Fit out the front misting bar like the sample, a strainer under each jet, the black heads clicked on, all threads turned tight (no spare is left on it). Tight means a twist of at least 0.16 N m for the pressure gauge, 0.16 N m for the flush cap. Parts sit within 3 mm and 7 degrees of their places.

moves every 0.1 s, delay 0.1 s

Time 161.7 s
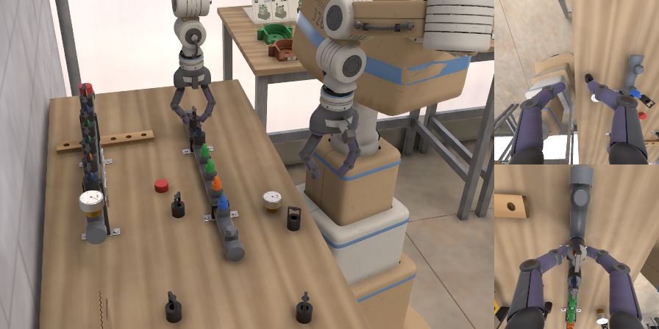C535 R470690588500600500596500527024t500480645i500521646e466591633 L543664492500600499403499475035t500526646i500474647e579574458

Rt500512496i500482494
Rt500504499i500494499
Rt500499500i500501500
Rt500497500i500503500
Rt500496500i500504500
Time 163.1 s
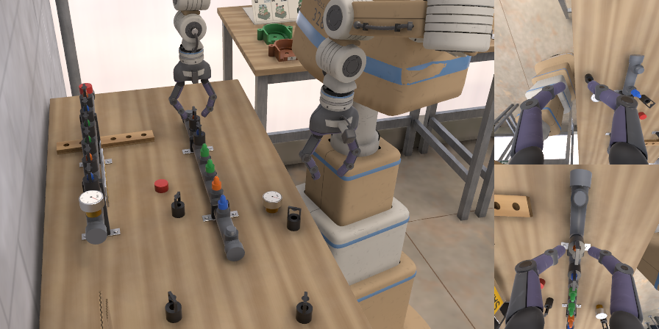C535 R470683588500600500597500526036t500474646i500526646e467586635 L543664492500600499403499475035t500526646i500474647e579574458

R501484501
R501491501500501500500
hold
hold
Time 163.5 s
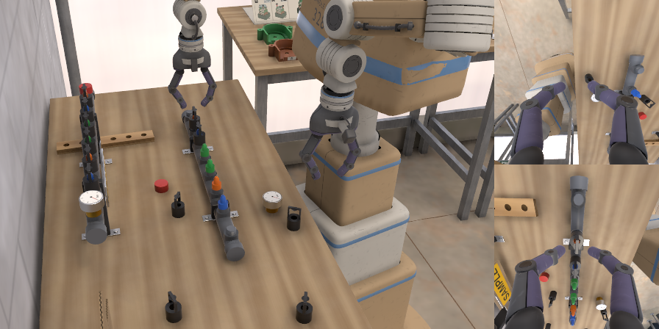C535 R470678588500600500597500524036t500474646i500526646e467583636 L543664492500600499403499475035t500526646i500474647e579574458

Rt500504500i500495500
hold
Rt500504500
Rt500504500i500495500
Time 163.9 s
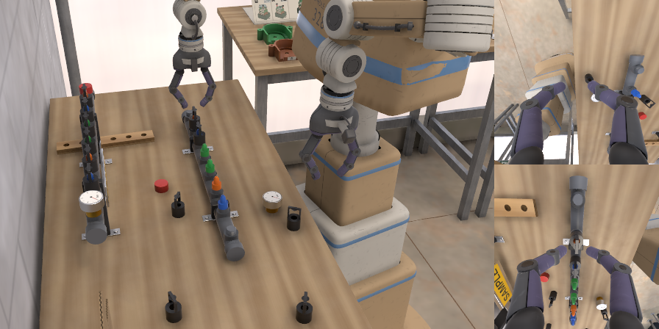C535 R470678588500600500597500524028t500477646i500522646e467583636 L543664492500600499403499475035t500526646i500474647e579574458

Rt500504500i500495500
Rt500504500
Rt500504500i500495500
Rt500504500i500495500
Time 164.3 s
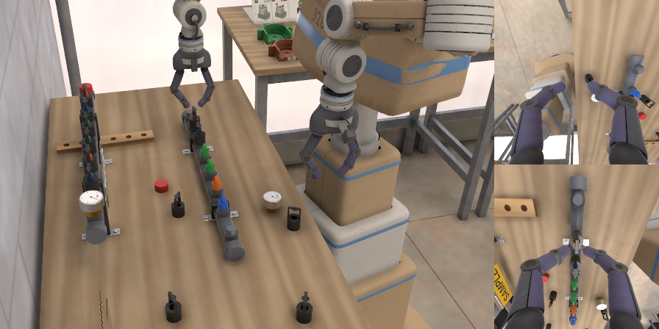C535 R470678588500600500597500524018t500482646i500517646e467583636 L543664492500600499403499475035t500526646i500474647e579574458

Rt500504500i500495500
Rt500504500i500495500
Rt500504500i500495500
Rt500504500i500495500
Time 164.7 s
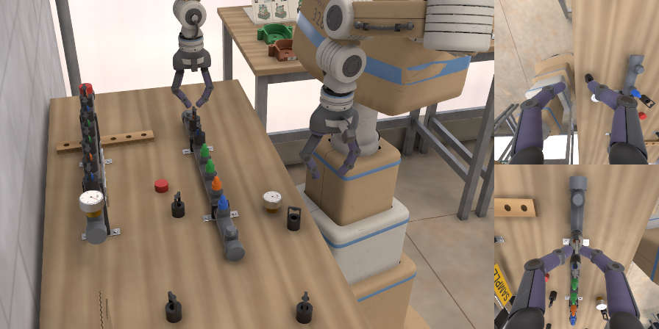C535 R470678588500600500597500524008t500487646i500511647e467583636 L543664492500600499403499475035t500526646i500474647e579574458

Rt500504500i500495500
Rt500504500i500495500
Rt500504500i500495500
Rt500504500i500497500
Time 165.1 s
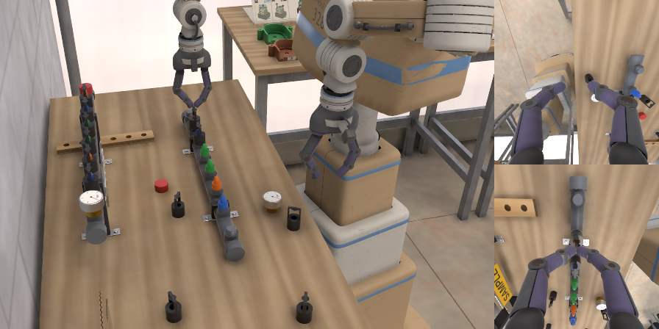C535 R470678588500600500597500524000t500492646i500506647e467583636 L543664492500600499403499475035t500526646i500474647e579574458

Rt500503499i500494498
Rt500508496i500486493
Rt500503498i500493497
Rt500503499
R501498502
hold
Ri500495498
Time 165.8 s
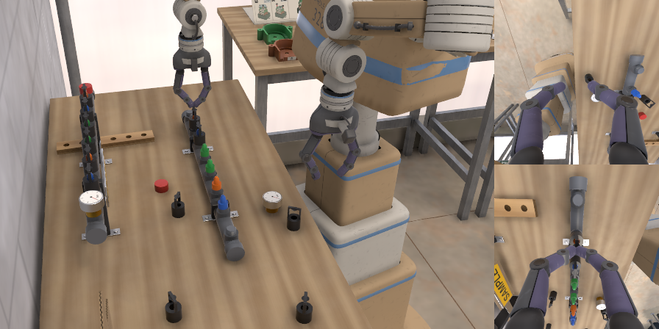C535 R470678588500600500597500524000t500492646i500505647e467583636 L543664492500600499403499475035t500526646i500474647e579574458

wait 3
R501500501t500503499
R501503501
R501507501t500502498
R501510501
R500511501i500496498
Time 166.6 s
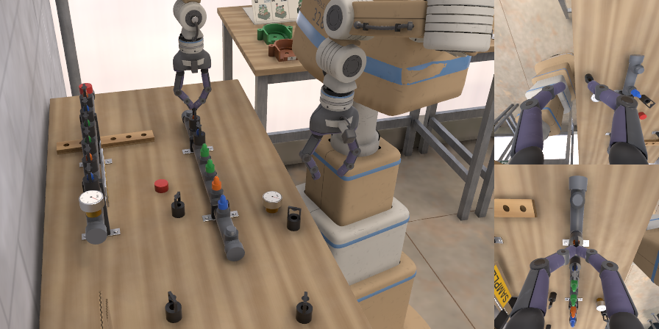C535 R470680588500600500597500524000t500491646i500504646e467585635 L543664492500600499403499475035t500526646i500474647e579574458

R500513501t500518491i500477487
R501514502t500532480i500462469e499507496
R501512502t500539470i500454455
R501510503t500539471i500454456
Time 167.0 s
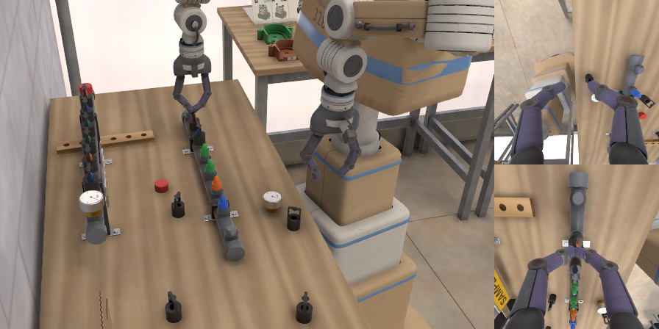C535 R470682588499600500597501524000t500491645i500502644e467585635 L544664492499600499403499475035t500526646i500474647e579574458

R500506502
R500501502
R500500502t500537473
Ri500453456
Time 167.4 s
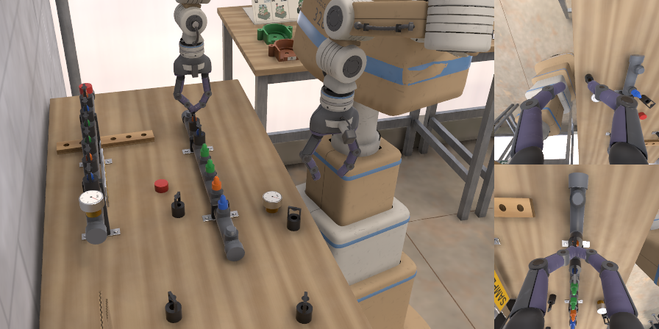C535 R470682588500600500597500524000t500493644i500502644e467585635 L543665492500600499403500475035t500526646i500474647e579575458

hold
hold
R501500502t500536473i500453456 L499498493500502500500t500506500i500494500
R501498502t500526483i500464472 L496499483500505500500t500512500i500488500
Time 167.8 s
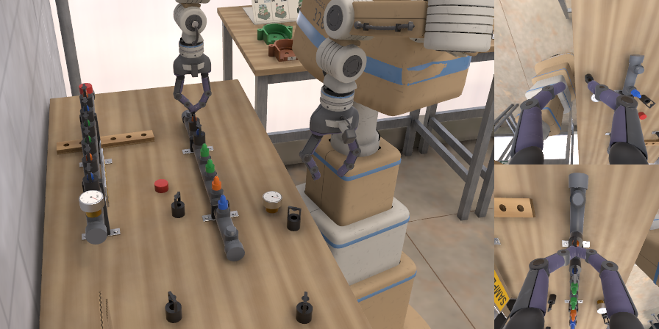C535 R470682588500600500597500524000t500493644i500502644e467585635 L543664491500600499403499476035t500526646i500474647e580575457

Rt500505496i500492494 L493499470500507500500
R501496501t500488501i500515502 L490499459500509500500
R501490501t500486501i500518502 L488498451500511500500
R501482501t500488502 L487499445499512501500
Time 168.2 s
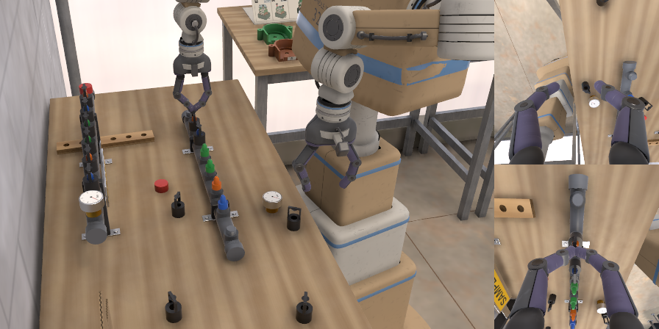C535 R470681588500600500597500524002t500488644i500507644e467584635 L539664476500600501401500487058t500537646i500463647e586578454

R502472504 L487499445499513501500e501501499
R505465510 L487500444499513501500e492500502
R510468525 L487506448498512501500
R515476538 L488515454498511500500
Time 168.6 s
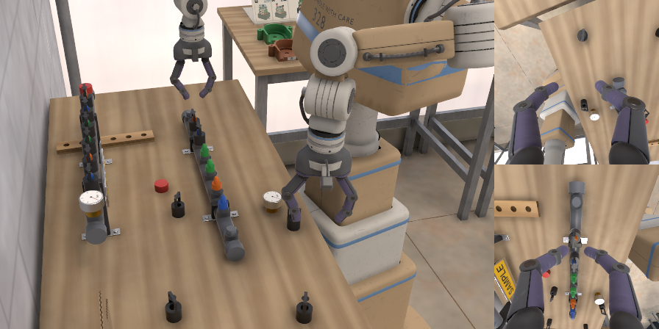C535 R472669591499600500597501524025t500479646i500520646e469576643 L533665452500600501400500506059t500538646i500463647e584579454

R517487542 L491527467498508501500
R516496539 L494538481498505501500e485528498
R513499530 L498544491e489532497
R509499520 L499542498e491531498
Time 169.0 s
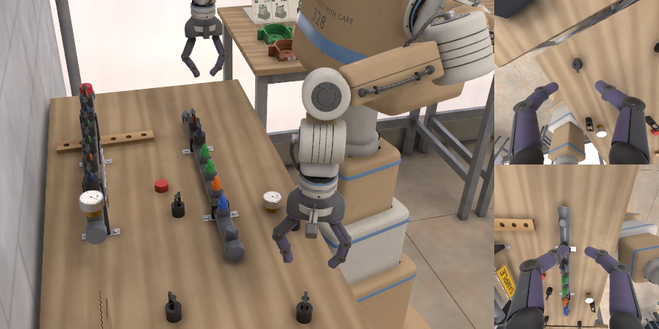C535 R478664607499600500597501524025t500479646i500521646e471575658 L530679439500600500401500516059t500538646i500463647e578589454

R505499510 L500532501e494524499
L500522502
L500510501
hold
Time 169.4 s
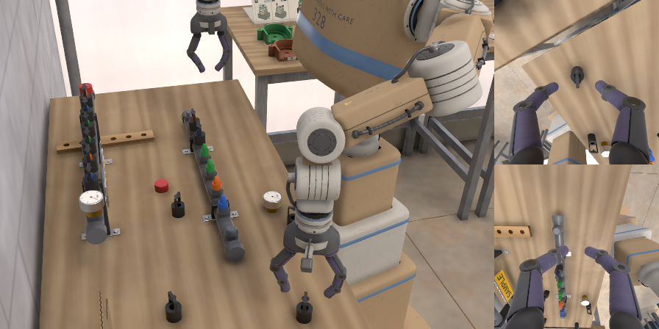C535 R480664611500600500597500524025t500479646i500521646e471575660 L530692439500600500401500516059t500538646i500463647e576596454

hold
hold
hold
R498499494
R494499486
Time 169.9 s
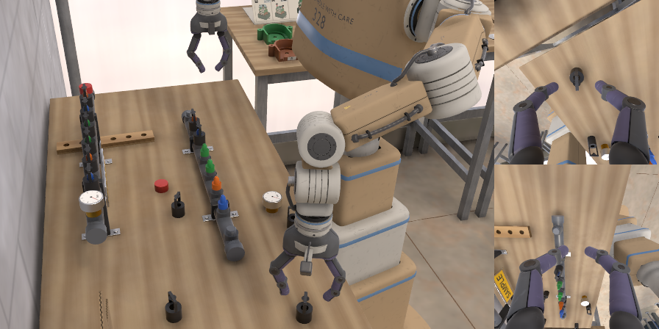C535 R480664611500600500597500524025t500479646i500521646e471575659 L530692439499600499401500516059t500538646i500463647e576596454

R490499476e498496475
R486500467
R484506461
R484513461
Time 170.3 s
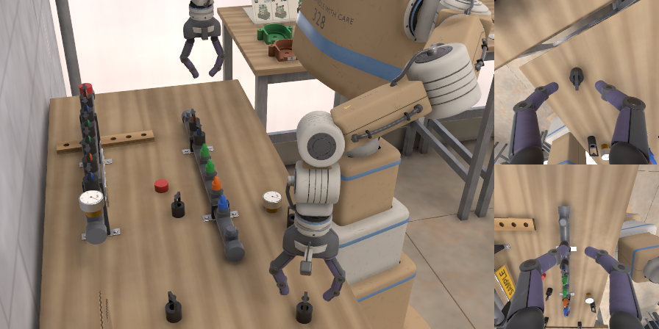C535 R474665599500600501597499524025t500479646i500521646e470574645 L530692439499600499401500516059t500538646i500463647e576596454

R488523472
R493530485
R498527495
R500518499
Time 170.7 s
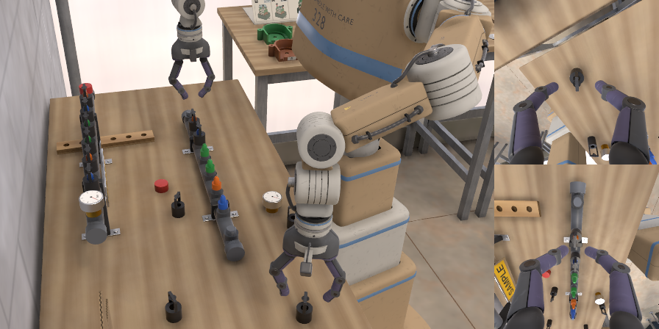C535 R470675588501600501597499524025t500479646i500521646e468582635 L530692439499600500401499516059t500538646i500463647e577596454

R501508501
R501502502
hold
L501498502
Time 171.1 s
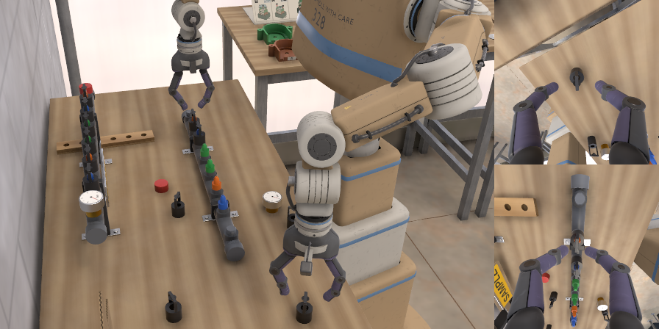C535 R469679588500600500597500524025t500479646i500521646e467584635 L530692439499600500401499516059t500538646i500463647e577596454

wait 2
Rt500505500i500496500
hold
R501500501t500505500i500496500
Rt500505500i500496500
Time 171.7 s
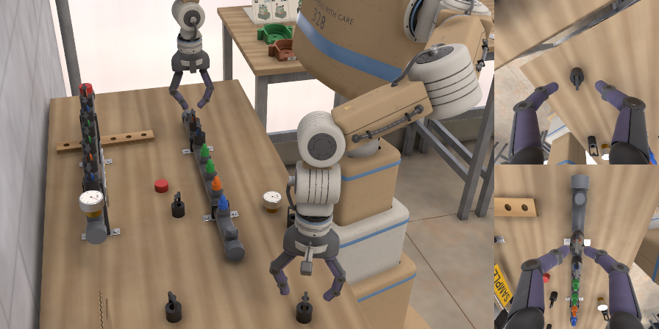C535 R469679588500600500597500524018t500483646i500518646e467584635 L530692439499600500401499516059t500538646i500463647e577596453

Rt500505500i500496500
Rt500505500i500496500
R501500502t500505500i500496500
Rt500505500i500496500
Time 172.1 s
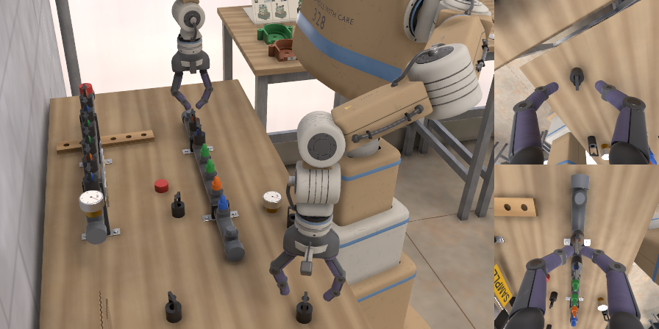C535 R470679587500600500597500524008t500489646i500514646e467584635 L530692439499600500401499516059t500538646i500463647e577596453

R501503502t500505500i500496500
R501507502t500505500i500495500
R501508502t500503500i500495500
R502507503i500495500
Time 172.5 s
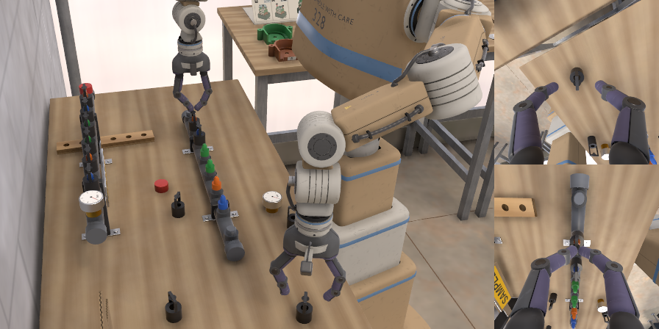C535 R470681588500600500597500524000t500495646i500509647e467585635 L530692439499600500401499516059t500538646i500463647e577596453

R504509504i500498499
R504512504500500499500t500514492i500476487
R503512504t500528482i500458469
R503510504t500532476i500453460
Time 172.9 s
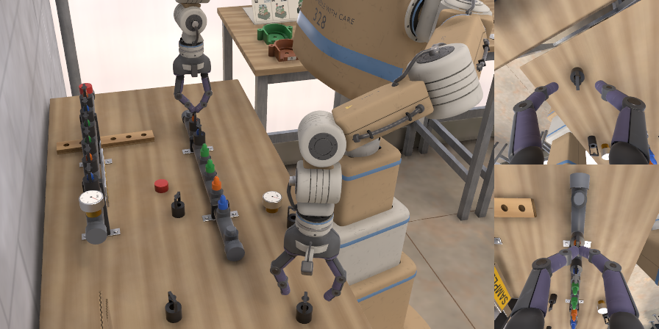C535 R470682588499600500597501524000t500497644i500509646e467586635 L530692439499600500401499516059t500538646i500463647e576596454

R502505503i500453460
R502501503t500531477i500452459
R502500502t500531476i500452458
Rt500532476i500451457
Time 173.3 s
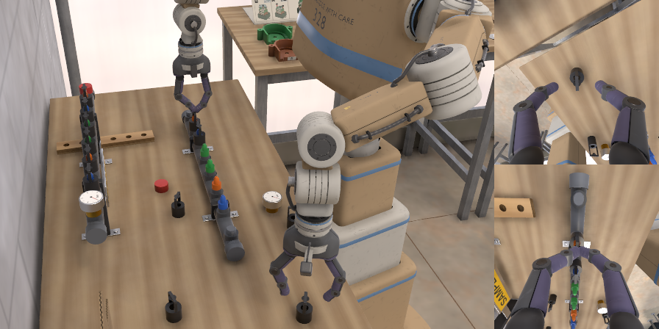C535 R470682588500600500597500524000t500499643i500508646e467586636 L530692439500600500401500516059t500538646i500463647e576596454

R502500502t500532475i500451456
Rt500533474i500450454
L501499502t500495500i500505500
R502498502t500523484i500460470 L501505502
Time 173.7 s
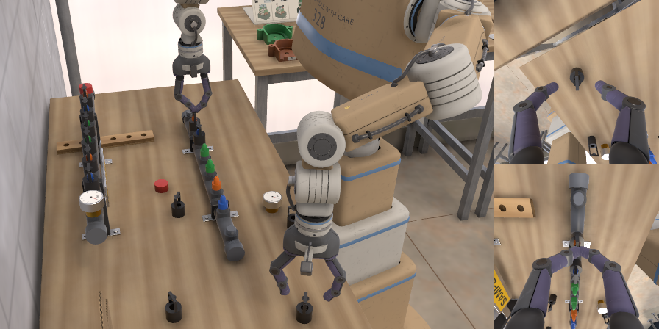C535 R470682588500600500597500524000t500499643i500508646e467586635 L530692439499600500401499516058t500537646i500463647e577596453

R502497502t500500497i500487491 L501512502501500499500t500495500i500505500
R501496502t500483502i500509500 L501516502t500495500i500505500
R501495502t500481503i500512501 L500517502t500495500i500505500
R501489502t500485503i500513502 L501516502t500495500i500506500
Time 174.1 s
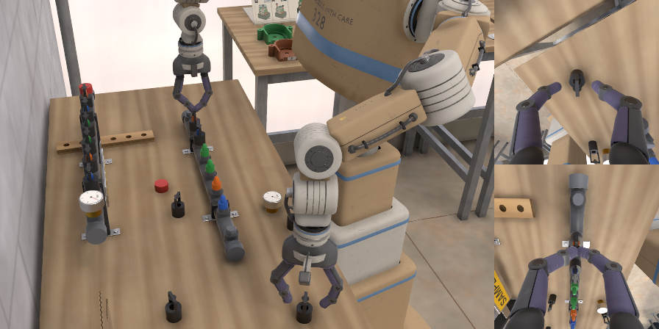C535 R470681588500600500597500524009t500486645i500512645e467585636 L530699439501600501401500516045t500531646i500469647e574601454

R501483502e503487501 L501513502t500495500i500506500
R502473504 L501506501t500495500i500506500
R505465510 Lt500495500i500506500
R510467524 L501498502t500495500i500506500
